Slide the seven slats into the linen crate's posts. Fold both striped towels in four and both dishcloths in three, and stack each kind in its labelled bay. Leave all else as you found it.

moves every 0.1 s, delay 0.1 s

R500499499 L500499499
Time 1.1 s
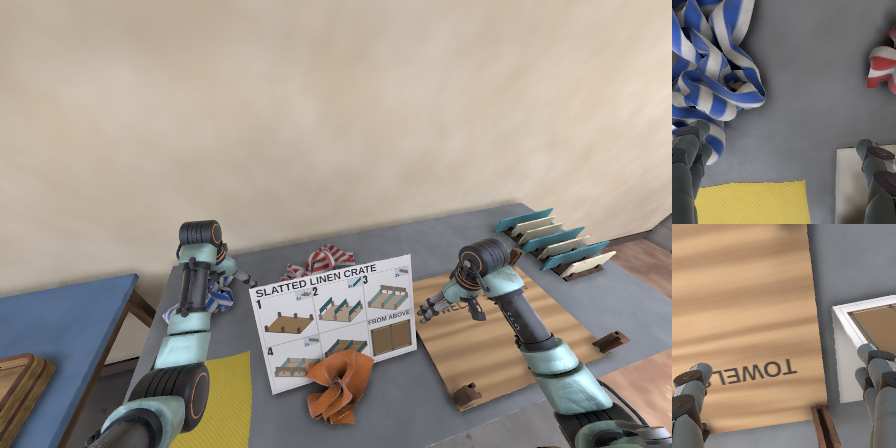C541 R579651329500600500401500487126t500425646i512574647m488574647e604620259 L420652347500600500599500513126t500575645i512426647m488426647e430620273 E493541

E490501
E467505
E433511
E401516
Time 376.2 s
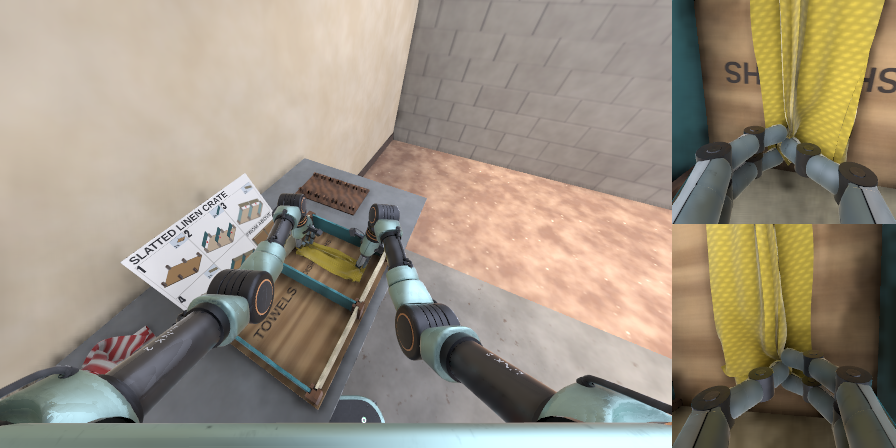C548 R522675357479597491549519585000t500496642i512506645m488504644e544615283 L473675382509598516451518415000t500506643i512494645m488493645e456604295 E500548

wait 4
Rt500520488i500483491m500484492 Lt500479487i500517491m500518491
Rt500509495i500492496m500493497 Lt500489494i500508496m500509496
Rt500494501i500505500m500506501 Lt500504500i500495500m500496500
Rt500486503i500511501m500513502 Lt500512503i500489502m500490502
Rt500485504i500512502m500514503 Lt500513503i500488502m500489502
Rt500490503m500510502
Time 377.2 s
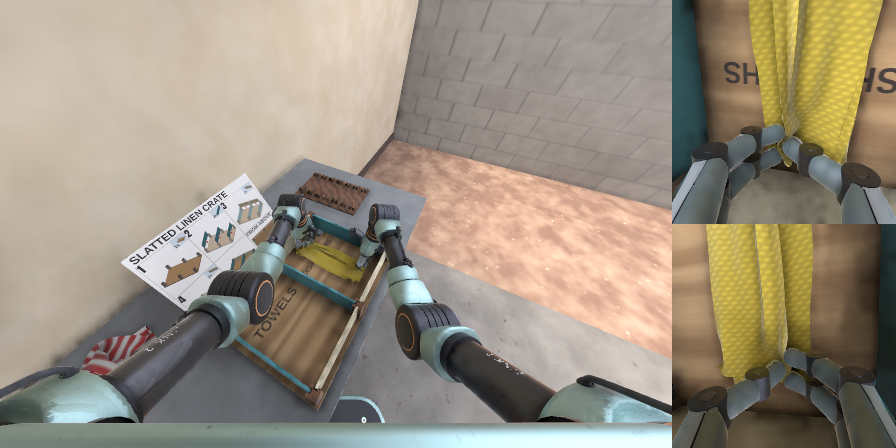C548 R522675357479597491549519585002t500490643i512510645m488509645e544615283 L473675382509598516451518415003t500510643i512490645m488490645e456604295 E500548

Rt500497501i500504501m500504501 Lt500504501i500496501m500497501
Ri500501500 Li500499500
Rm500499500
Lt500499500
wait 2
R499493499501500502500 L501493500499500501500
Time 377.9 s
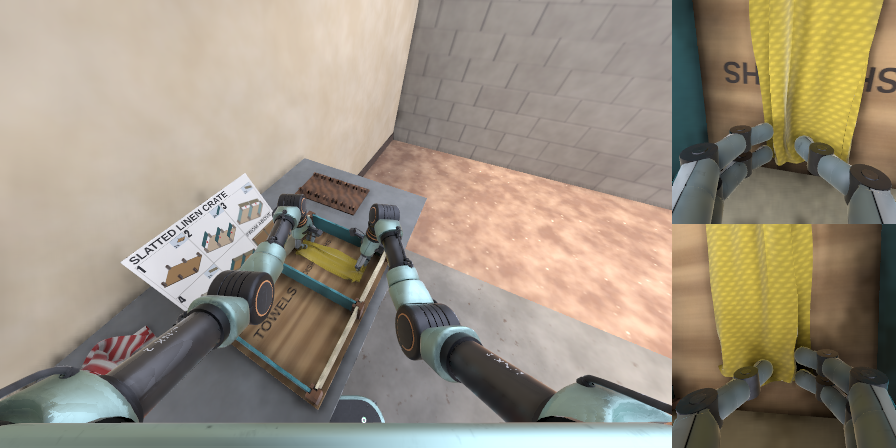C548 R522675357479597491549519585019t500481646i512518647m488517647e544615283 L473675382509598516451518415019t500518646i512482646m488482647e456604295 E500548

R499486499502500504500 L501486500498500501500
R500477499504500505500 L502476499496499501500
R501470500506500506500 L502470498495499500500
R501467500509499507500 L501466497494499499500
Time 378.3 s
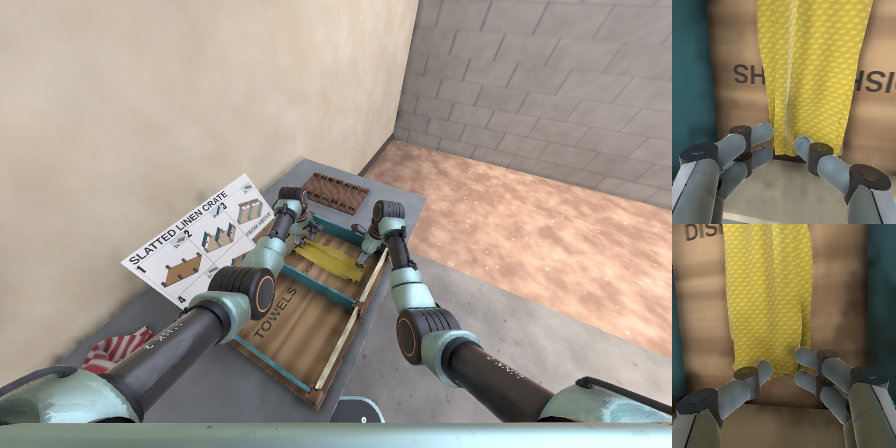C548 R522668357473596495548518586019t500481646i512518647m488517647e545617281 L473668382507599512452514414019t500518646i512482646m488482647e456602296 E500548

R501469500510497506500 L500469494493498498500
R501471501509495504500 L501470492494496497500
R502472502508493503500 L502471491494495495500
R503473503507492501500 L503473488495493493500
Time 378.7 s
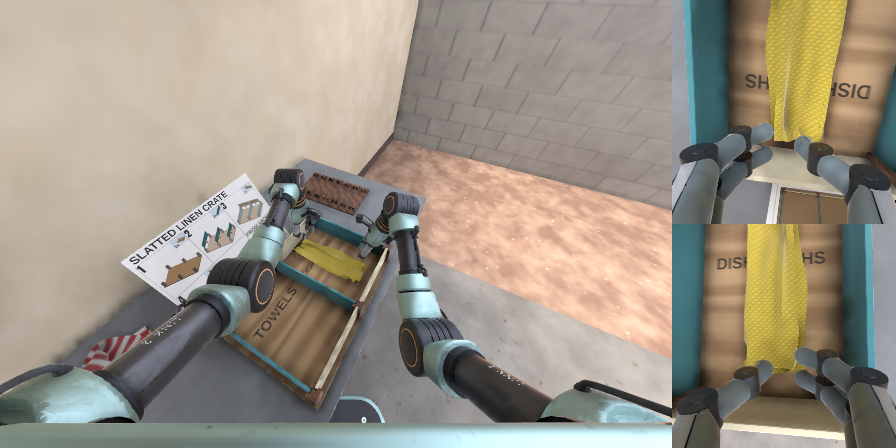C548 R522655358466594506542509590019t500481646i512518647m488517647e546620277 L474655379511599503456508411019t500518646i512482646m488482647e456599299 E500548

R504475505507491500500 L504475487496492492500
R503480505506492500500 L504481487497494493500
R502487504504494500500 L503486490498496496500
R501494501 L501494494498498498500
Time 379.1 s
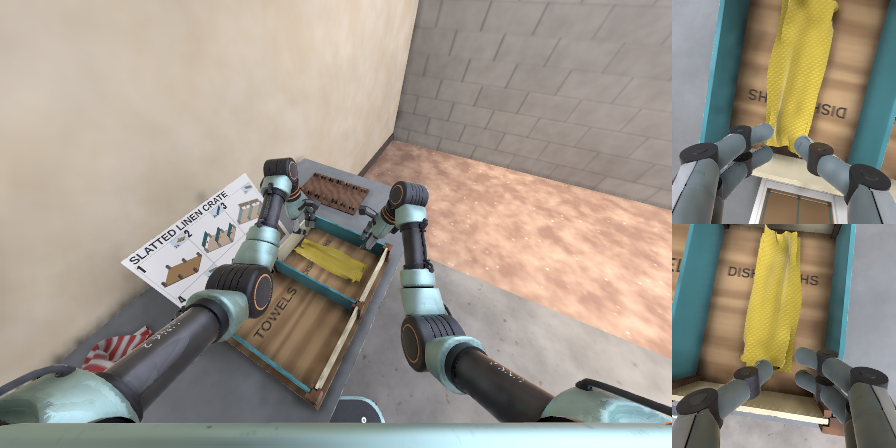C548 R524646360464593511532501595019t500481646i512518647m488517647e547619279 L476645375521598500465507407019t500518646i512482646m488482647e455602297 E500548

hold
R500499499 L500499499
hold
hold
B497500505
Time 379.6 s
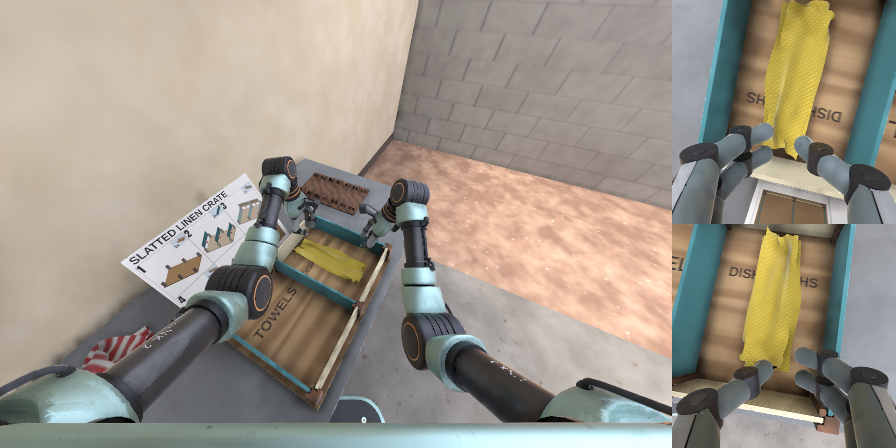C548 R524645360464593511530500595019t500481646i512518647m488517647e547619280 L476645374522598499466506406019t500518646i512482646m488482647e455602297 E500548

B491499513
L499499498 B484497522
B477496532
B470495541
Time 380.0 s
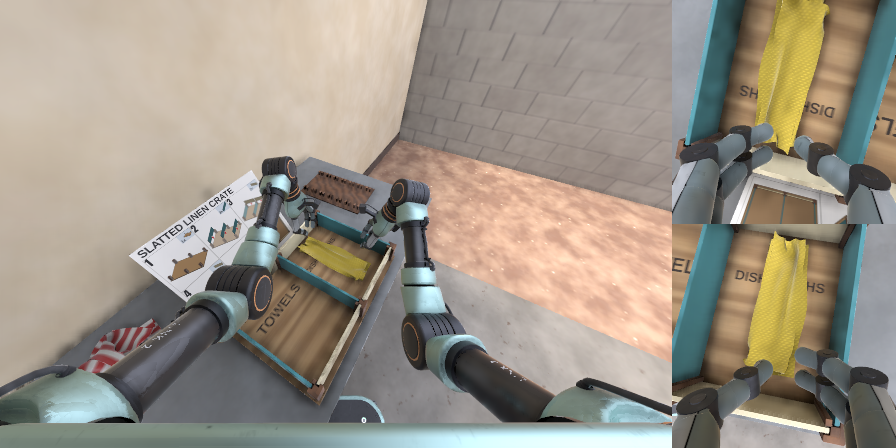C548 R524645360464593511530500595019t500481646i512518647m488517647e547619279 L476645373522598498466506406019t500518646i512482646m488482647e455602295 E500548

B465493549
B460492557
B456491564
B452490569
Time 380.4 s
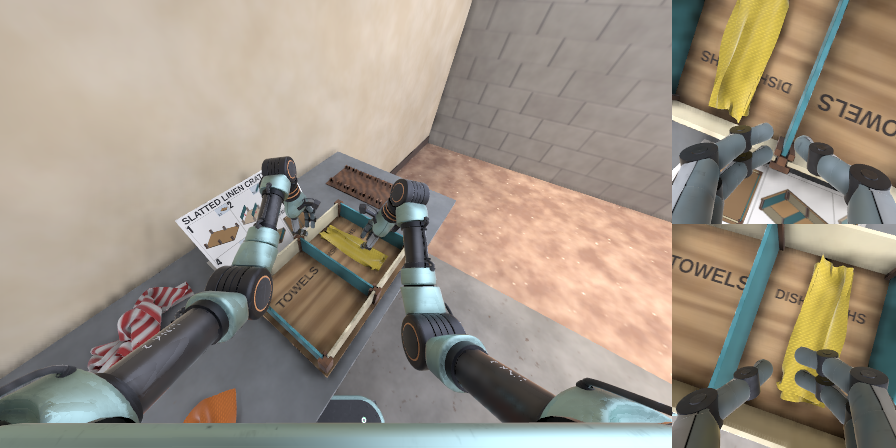C548 R524645360464593511530500595019t500481646i512518647m488517647e547619279 L476645373522598499466506406019t500518646i512482646m488482647e455602296 E500548

B448488575
B445488579
B443487582
B442487584
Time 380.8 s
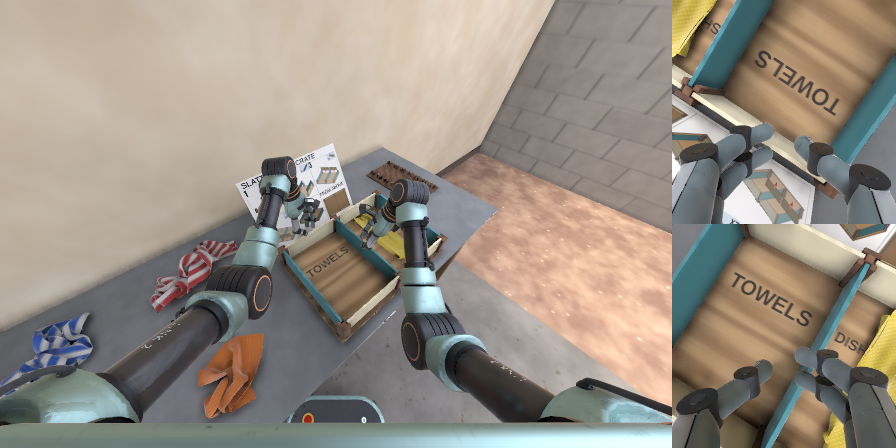C548 R524645360464593511530500595019t500481646i512518647m488517647e547619280 L476645374522598499466506406019t500518646i512482646m488482647e455602296 E500548

B441487585
B443487583
B443487582
B445488579
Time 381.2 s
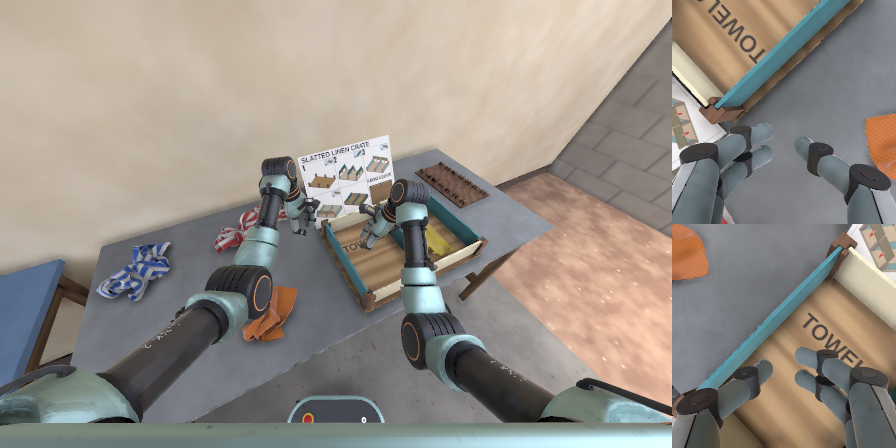C548 R524645361464593511530500595019t500481646i512518647m488517647e547619280 L476645374522598499466506406019t500518646i512482646m488482647e455602297 E500548

B448489574
B451489571
B456491564
B461492556
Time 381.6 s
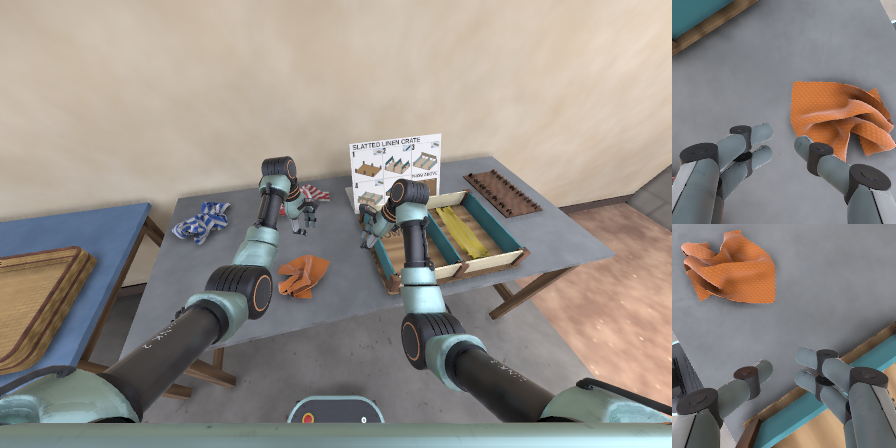C548 R524645361464593511530500595019t500481646i512518647m488517647e547619280 L476645374522598499466506406019t500518646i512482646m488482647e455602297 E500548

B466494548
B472495540
B478496533
B484497523
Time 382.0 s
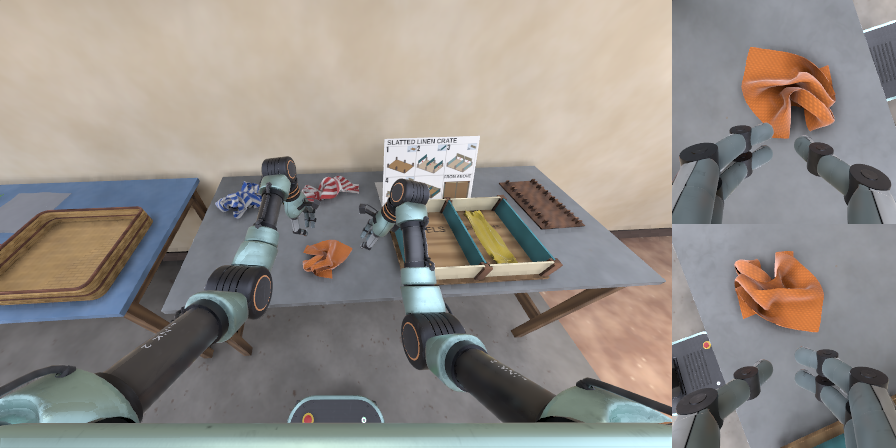C548 R524645361464593511530500595019t500481646i512518647m488517647e547619280 L476645374522598499466506406019t500518646i512482646m488482647e455602297 E500548

B490499514
hold
hold
hold
